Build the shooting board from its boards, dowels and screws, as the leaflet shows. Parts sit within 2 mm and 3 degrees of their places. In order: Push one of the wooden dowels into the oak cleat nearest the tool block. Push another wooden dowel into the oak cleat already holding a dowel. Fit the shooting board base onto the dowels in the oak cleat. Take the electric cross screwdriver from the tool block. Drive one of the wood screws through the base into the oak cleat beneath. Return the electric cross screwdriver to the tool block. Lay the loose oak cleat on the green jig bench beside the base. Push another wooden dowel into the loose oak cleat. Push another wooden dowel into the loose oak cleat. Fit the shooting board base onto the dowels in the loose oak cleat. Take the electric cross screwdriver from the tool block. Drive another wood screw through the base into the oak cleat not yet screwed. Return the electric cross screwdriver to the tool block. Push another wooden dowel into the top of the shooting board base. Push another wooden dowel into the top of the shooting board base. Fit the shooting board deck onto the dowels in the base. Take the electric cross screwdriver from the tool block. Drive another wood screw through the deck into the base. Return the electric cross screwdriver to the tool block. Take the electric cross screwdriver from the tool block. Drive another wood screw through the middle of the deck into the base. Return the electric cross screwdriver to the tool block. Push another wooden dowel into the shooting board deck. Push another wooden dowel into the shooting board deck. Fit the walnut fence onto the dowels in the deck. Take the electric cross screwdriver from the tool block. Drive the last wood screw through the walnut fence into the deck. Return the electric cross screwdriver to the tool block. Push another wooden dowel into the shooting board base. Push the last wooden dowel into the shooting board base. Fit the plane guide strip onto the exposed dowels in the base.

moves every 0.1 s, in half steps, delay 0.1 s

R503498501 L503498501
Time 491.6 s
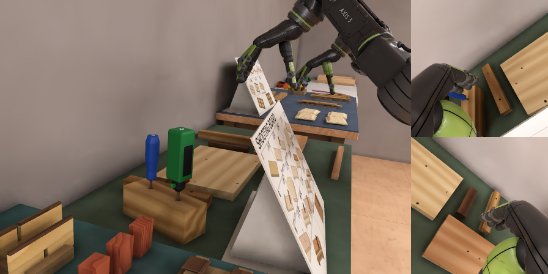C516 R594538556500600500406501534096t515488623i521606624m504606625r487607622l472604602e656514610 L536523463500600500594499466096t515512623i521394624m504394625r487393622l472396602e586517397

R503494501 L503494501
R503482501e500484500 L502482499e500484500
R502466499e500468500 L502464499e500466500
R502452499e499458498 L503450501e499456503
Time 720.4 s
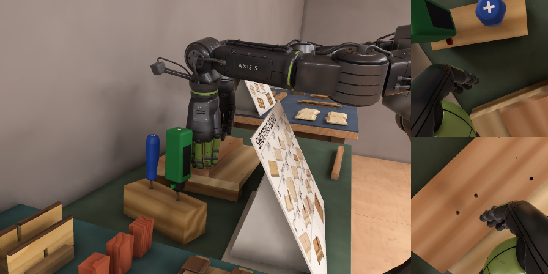C516 R509563507487565425514576564096t515488623i521606624m504606625r488607621l471604602e581512562 L500563461515565574509424565096t515512623i521394624m504393625r487393622l472396602e567514410

hold
hold
hold
hold
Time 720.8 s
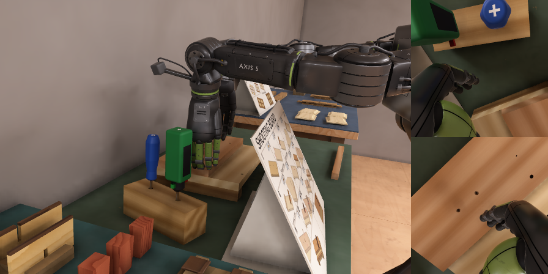C516 R510562505487566426513575564096t515488623i521606624m504606625r488607621l471604602e581512561 L500562459514565575509424564096t515512623i521394624m504393625r487393622l472396602e567514409

hold
hold
hold
hold
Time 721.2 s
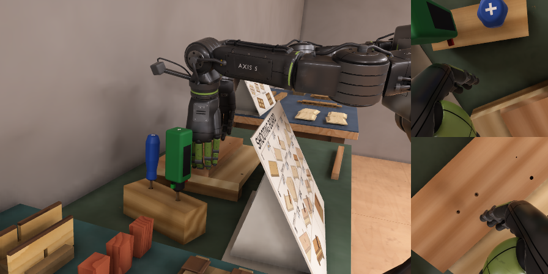C516 R510563506487566425513576564096t515488623i521606624m504606625r488607621l471604602e581512561 L500563460514565575509424564096t515512623i521394624m504393625r487393622l472396602e567514409

hold
hold
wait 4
R505476503 L504476501t500494501i500503501m500505500r500504500l500502501
R511458512502496502500 L511456504499506504500t500484501i500512501m500513500r500512500l500509505
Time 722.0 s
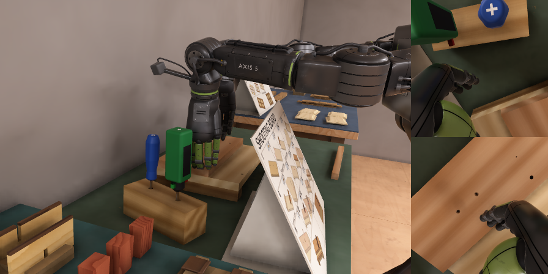C516 R510562506488566426513575564096t515488623i521606624m504606625r488607621l471604602e581512562 L500562459515565575509424564096t515512623i521394624m504394625r487393622l472396602e567513409

R530468549511484506500 L535452512495530515500t500485501m500513501r500512500l500508504
R552490588518470511500 L556460518491552526500t500488500i500511500m500513501r500512500l500507503
R562502608523464512500 L559466519488562533500t500495500i500504500m500505500r500505500l500505502
R562506610523462512500e540496602 L552470514488566533500i500505500m500505500r500505500l500505502
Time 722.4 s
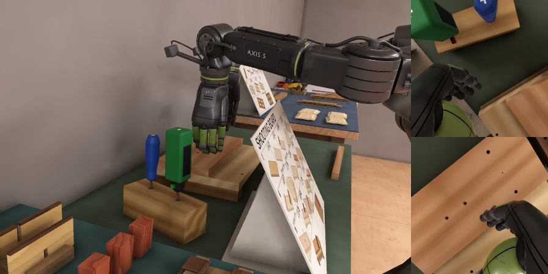C516 R515558515493571430502571571096t515488623i521606624m504606625r488607621l471604602e583510573 L506555461522569569530428563073t515495624i521408625m504408626r487406622l473406607e569511404

R561510606523462512500e547494597 L533474500490566531500i500504500r500504500
R561510602523462512500e552494590 L513474485490564533500t500490500m500502500
R563510604525462512500e560496586 L501474475488564533500t500499500
R563508604525462512500e567492583 L495472473488566533500t500502500
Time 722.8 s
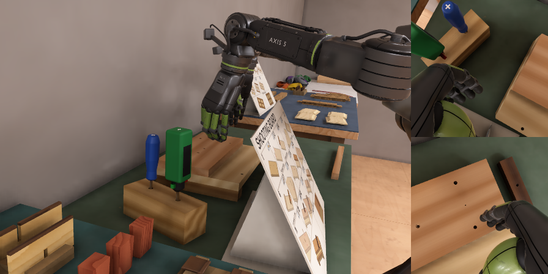C516 R530560542504583444471554579096t515488623i521606624m504606625r488607621l471604602e597509600 L514549460532583545576449539061t515489625i521413626m504413626r487412622l472411609e575508395

R563510604523464512500e569492574 L493474473490566533500
R563510606523464512500 L490474469490564533500
R563508604523464512500 L485474464488564533500
R563510604525462512500 L473474456488566533500
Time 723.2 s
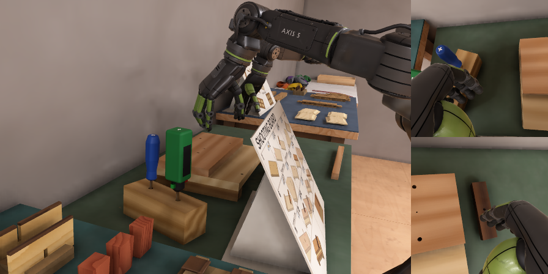C516 R543563565508592461445537575096t515488623i521606624m504606625r488607621l471604602e615508617 L511544452528593523596472500065t515493625i521413626m504413625r487413622l472411609e579507390

R563510604525462512500 L454474444490564533500
R563510604523464512500 L440476432490562533500
R563510602523464512500 L436480431490556531500
R565512602523464512500 L439482437491548526500
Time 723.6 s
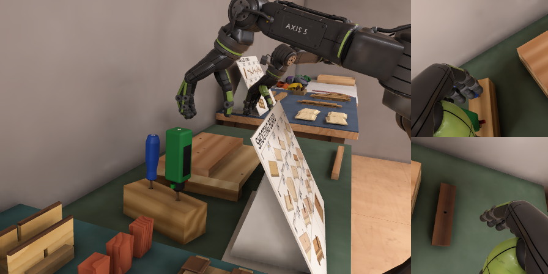C516 R555565585508597478426520564096t515488623i521606624m504606625r488607621l471604602e633508625 L502540441514599507592490462065t515493625i521413626m504413625r487413622l472411609e580507389

R561510594523466512500 L457490455493534518500e485492515
R555508585520470510500 L474498472496522511500
R540506561514478508500 L489502486497510507500
R526504542509486504500
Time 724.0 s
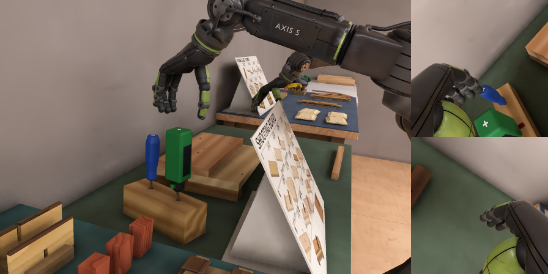C516 R568568608502600497410503543096t515488623i521606624m504606625r488607621l471604602e661506630 L491538430501600500578500438065t515493625i521413626m504413625r487413622l472411609e578506391

R512500520505494503500
hold
R502498500500500500500 L502498500
hold
